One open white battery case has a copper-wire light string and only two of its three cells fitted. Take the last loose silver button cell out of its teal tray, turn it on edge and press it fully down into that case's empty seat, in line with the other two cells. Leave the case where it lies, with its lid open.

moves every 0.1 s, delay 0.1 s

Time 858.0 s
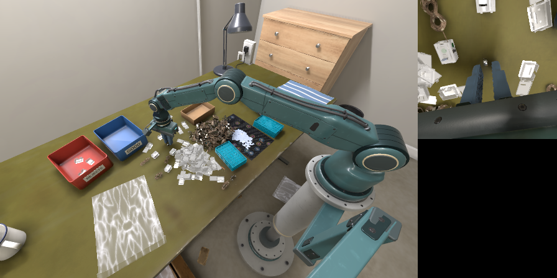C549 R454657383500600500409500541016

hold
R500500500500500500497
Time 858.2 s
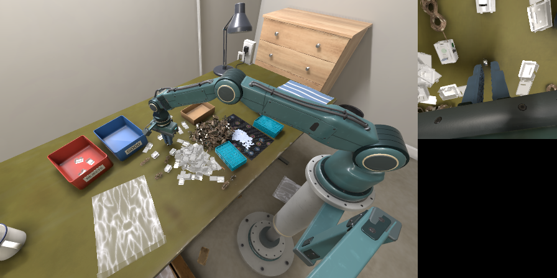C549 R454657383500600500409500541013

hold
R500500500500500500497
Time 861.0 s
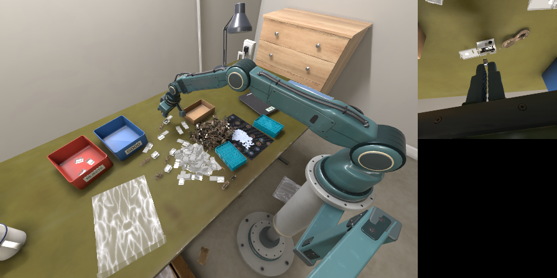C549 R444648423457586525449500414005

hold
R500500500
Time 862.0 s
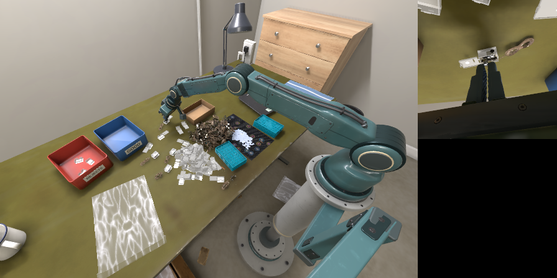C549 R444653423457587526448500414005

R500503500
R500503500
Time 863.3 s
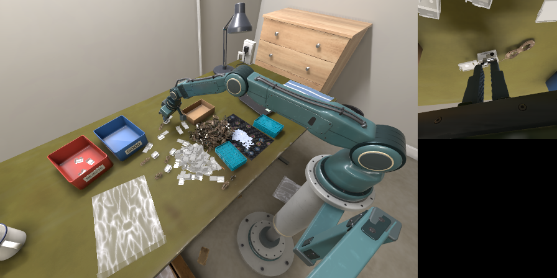C549 R444653423457586526448500414012

R498495498
R499497499
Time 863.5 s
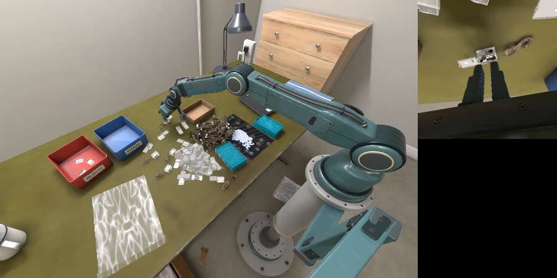C549 R443652423457587526448500414012

hold
R500500500500500500497
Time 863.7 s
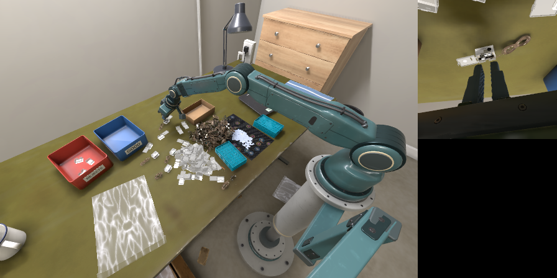C549 R443651423457587526448500414012

R500500500
hold
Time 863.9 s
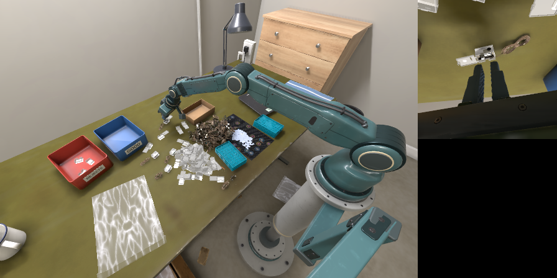C549 R443651423457587526448500414007

R500500500500500500497
hold
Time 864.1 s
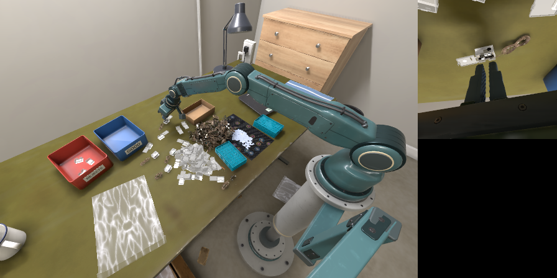C549 R443651423457587526448500414000

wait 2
R500502500
R500503500
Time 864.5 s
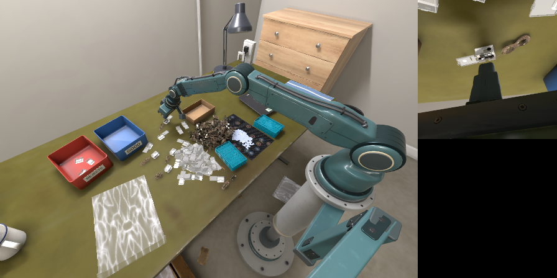C549 R443651423457587526448500414000

R500503500
hold
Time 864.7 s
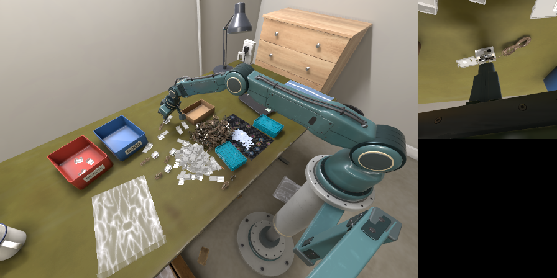C549 R443652423457587526448500414000

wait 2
R500502500
R500504500
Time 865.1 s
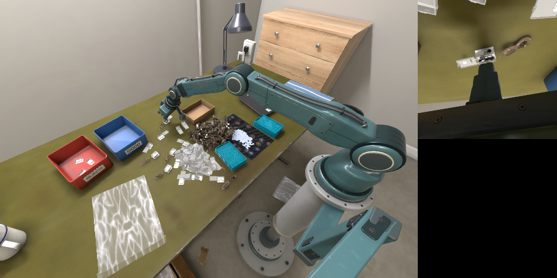C549 R443652423457587526448500414000

R500505500
R500504500
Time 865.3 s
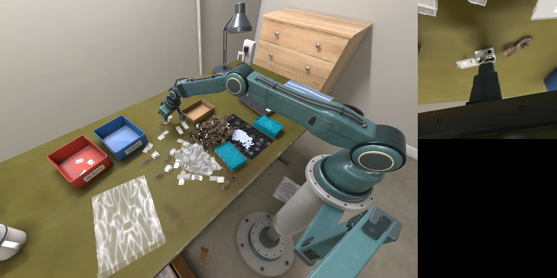C549 R443653423457587526448500414000

R501505500
R501507499
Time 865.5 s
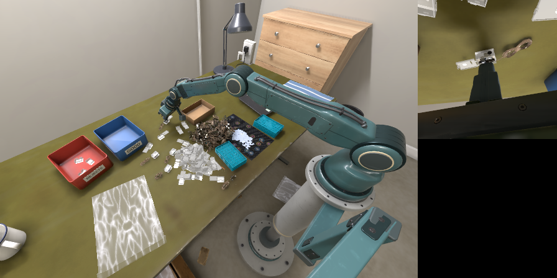C549 R443653423457586526448500414000

R502508499
R503509498
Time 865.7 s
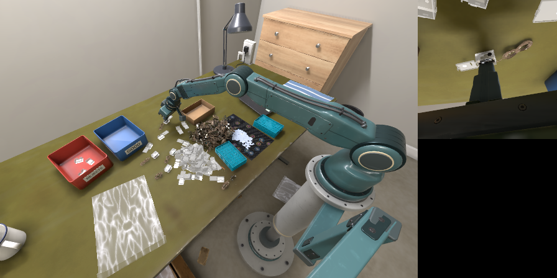C549 R443654423457586526448500414000

R503511498
R503512498
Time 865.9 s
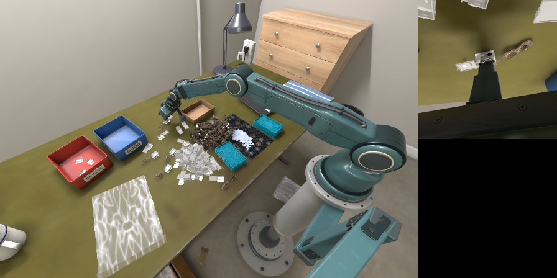C549 R443654423456586526448500414000

R503512498
hold
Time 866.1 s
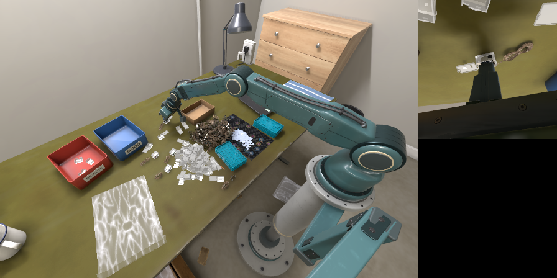C549 R443654423456586527448500414000

hold
hold
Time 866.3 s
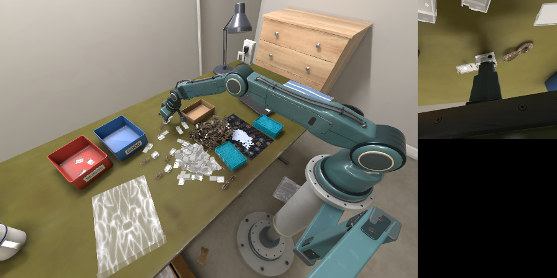C549 R443654423456586527448500414000

hold
hold
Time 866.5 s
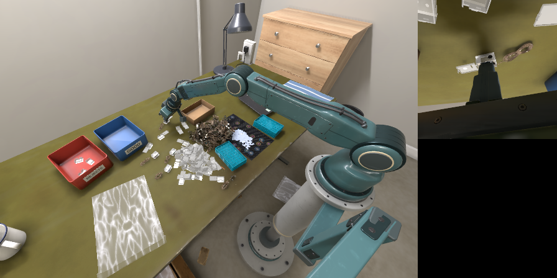C549 R443654423456586527448500414000

hold
R501506499
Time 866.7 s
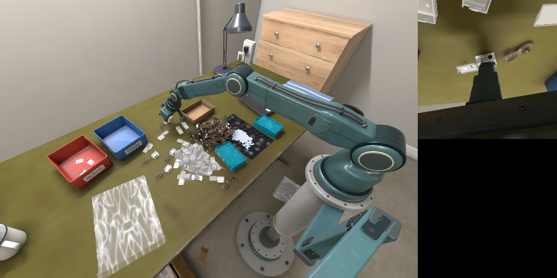C549 R443654423456586527448500414000

R499501500
R499495501
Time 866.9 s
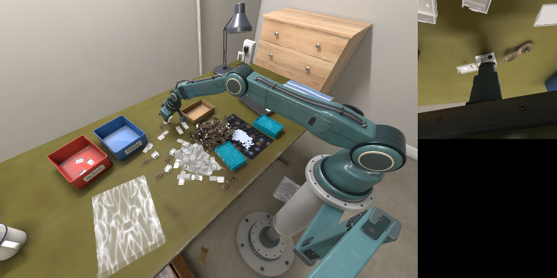C549 R444654423457586526448500414000

R499487501
R502476499
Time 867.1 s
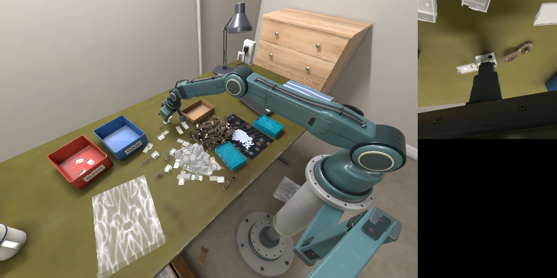C549 R443654423457587526448500414000

R506470496500500500540
R510469493500500500540
